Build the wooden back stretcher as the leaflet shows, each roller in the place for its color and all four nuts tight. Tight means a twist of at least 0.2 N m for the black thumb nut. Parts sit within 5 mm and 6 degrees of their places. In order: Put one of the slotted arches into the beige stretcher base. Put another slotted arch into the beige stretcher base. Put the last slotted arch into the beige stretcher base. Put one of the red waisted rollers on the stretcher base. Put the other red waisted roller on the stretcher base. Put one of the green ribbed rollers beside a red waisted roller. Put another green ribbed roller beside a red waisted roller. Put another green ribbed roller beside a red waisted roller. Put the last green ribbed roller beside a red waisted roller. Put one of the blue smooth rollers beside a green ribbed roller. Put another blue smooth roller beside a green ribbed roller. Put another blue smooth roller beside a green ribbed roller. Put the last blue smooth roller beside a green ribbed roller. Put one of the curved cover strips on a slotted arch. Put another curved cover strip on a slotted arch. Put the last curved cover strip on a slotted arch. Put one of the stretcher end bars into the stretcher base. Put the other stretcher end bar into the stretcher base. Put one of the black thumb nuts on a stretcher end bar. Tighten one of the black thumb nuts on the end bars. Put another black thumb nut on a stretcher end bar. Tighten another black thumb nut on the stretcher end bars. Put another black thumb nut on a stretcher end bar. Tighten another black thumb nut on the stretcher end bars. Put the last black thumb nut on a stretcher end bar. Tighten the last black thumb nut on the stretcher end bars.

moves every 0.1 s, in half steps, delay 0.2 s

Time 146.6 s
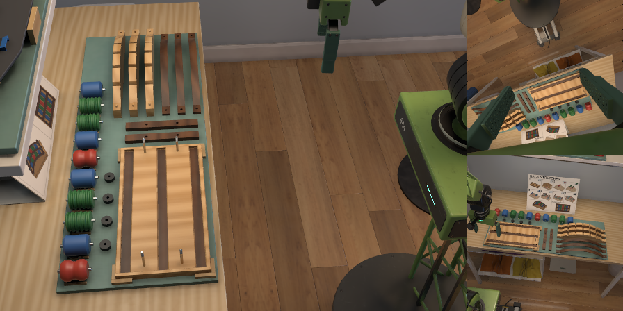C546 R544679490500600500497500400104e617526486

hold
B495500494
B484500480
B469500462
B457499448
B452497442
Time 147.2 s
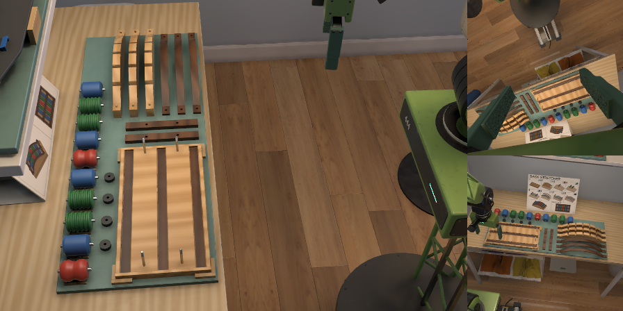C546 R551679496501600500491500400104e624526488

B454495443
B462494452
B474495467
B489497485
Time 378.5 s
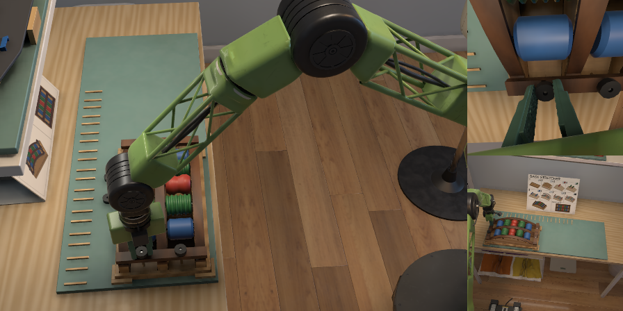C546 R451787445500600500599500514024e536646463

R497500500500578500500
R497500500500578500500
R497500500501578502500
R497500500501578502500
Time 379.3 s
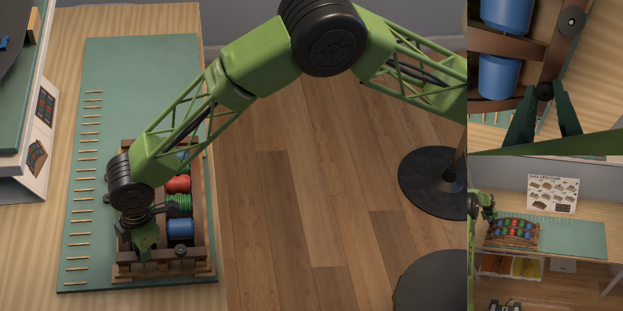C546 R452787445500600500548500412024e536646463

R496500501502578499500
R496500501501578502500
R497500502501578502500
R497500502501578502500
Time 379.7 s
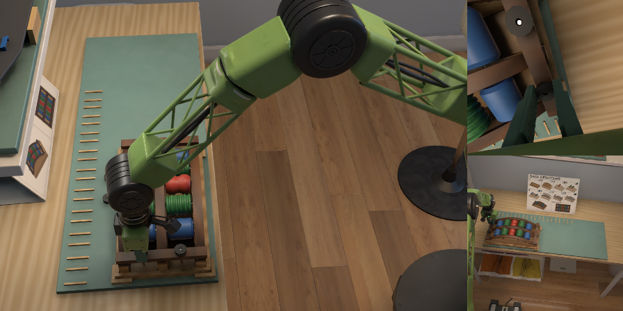C546 R452787444501600500489500401024e536647463

R497500502501578502500
R497500502501578502500
R497500502501578502500
R497500502501580502500
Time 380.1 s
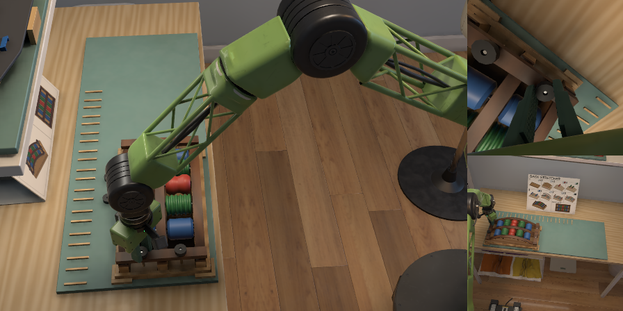C546 R452787444501600500434500425024e536647463

R497500502501580502500
R498500504501578502500
R498500504503578500500
R498500504503578500500
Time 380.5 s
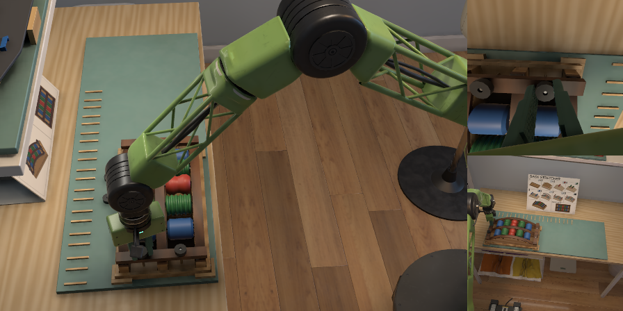C546 R452787444501600500405501469024e536647463

R498500504501578502500
R498500504501578502500
R500500503503578500500
R500500503503578500500
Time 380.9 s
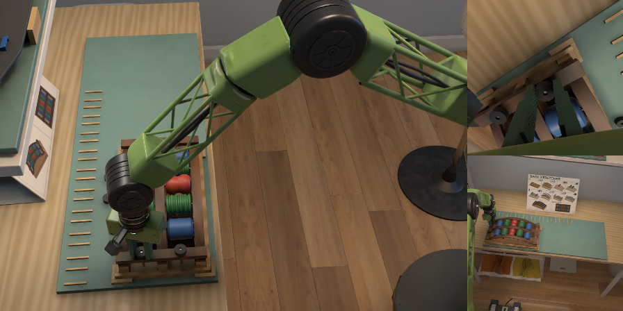C546 R451787444501600500404501529024e536647463

R500500503503578500500
R501500504501580502500
R501500504503574500500
R500500503503544500500
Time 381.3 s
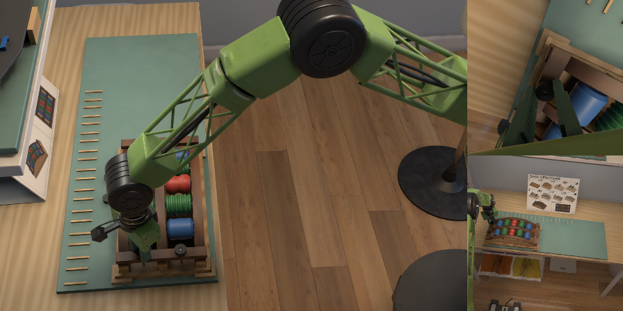C546 R451787444500600500444501583024e536647463

hold
hold
R500500503502496499510
R500500503502486499509
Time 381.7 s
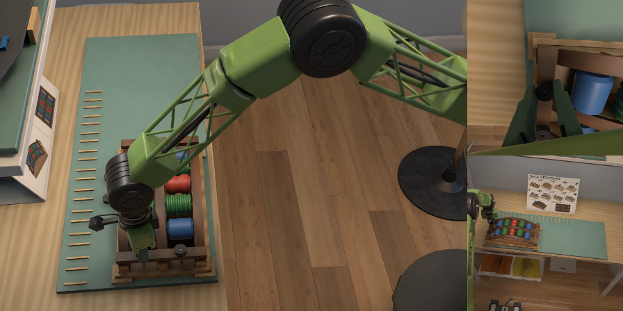C546 R451787444500600500461500592024e536647463

R500500503501458502500
R501500502501432502500
R502500499500422500500
R500500500500420500500
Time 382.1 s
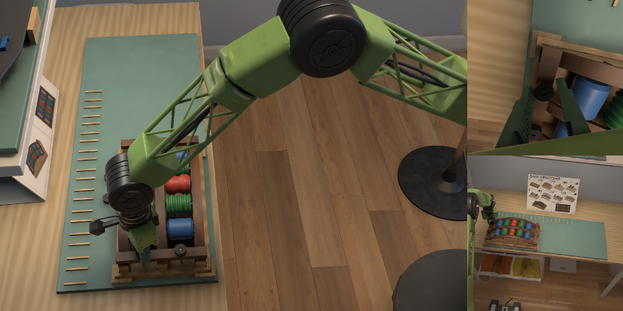C546 R451787445500600500436500577033e536646463

R500500500500420500500
R500500500502420499500
R500500500502418499500
R500500500499418498500
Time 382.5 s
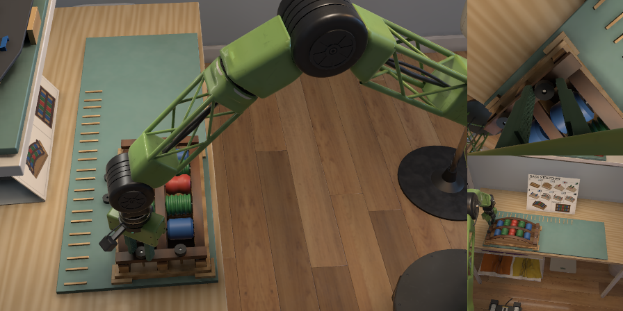C546 R451787445500600500405500533033e536646463

R500500500499420498500
R500500500500420500500
R500500500500420500500
R500500500500420500500
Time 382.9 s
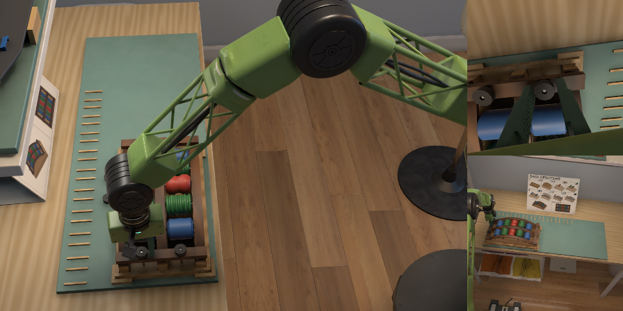C546 R451787445500600501407500463033e536647463

R500502500500420500500
R500500500500420500500
R500498500499420498500
R500500500499420498500
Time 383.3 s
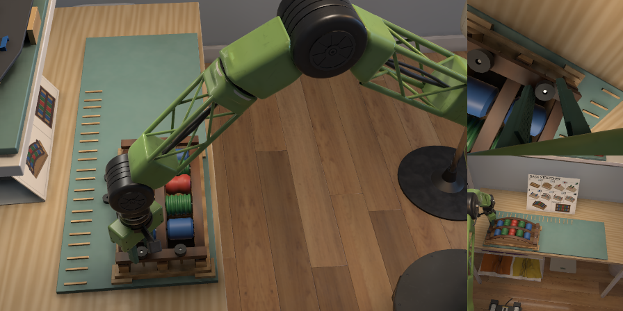C546 R451787445500600501439500420033e536647463

R500500500500420500500
R500500500500420500500
R500500500500420500500
R500500500500420500500
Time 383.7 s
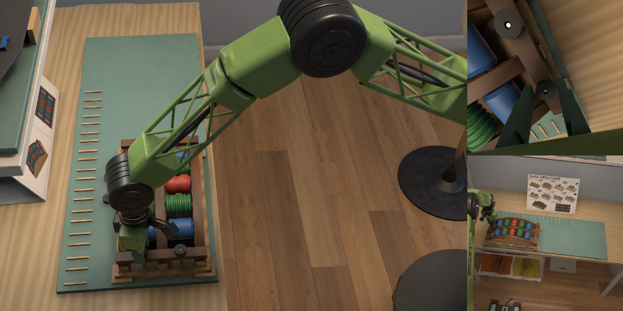C546 R451787445500600500505500400033e536647463

R500500500500420500500
R500500500500420500500
R500500500500420500500
R500500500500420500500
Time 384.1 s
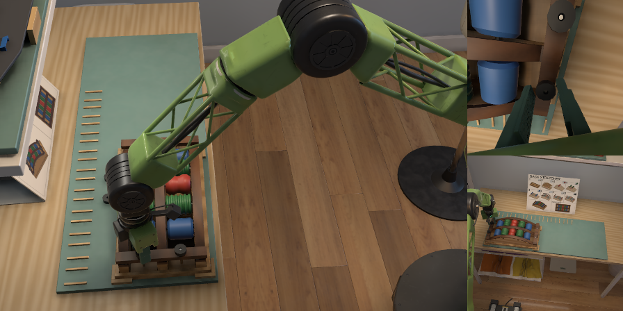C546 R451787445500600500562500422033e536646463

R500500500500420500500
R500500500500420500500
R500500500502420499500
R500500500502420499500
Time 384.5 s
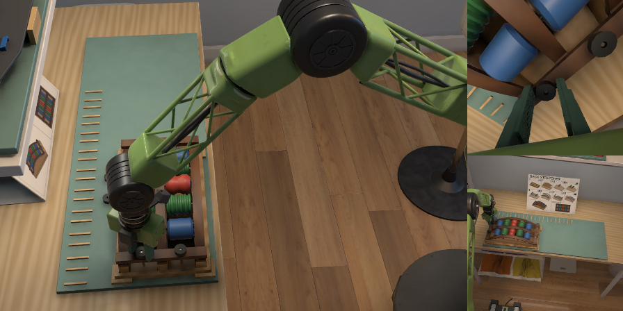C546 R451787445500600500596500473033e536646463

R500500500500420500500
R500500500500424500500
R500500500500454500500
hold
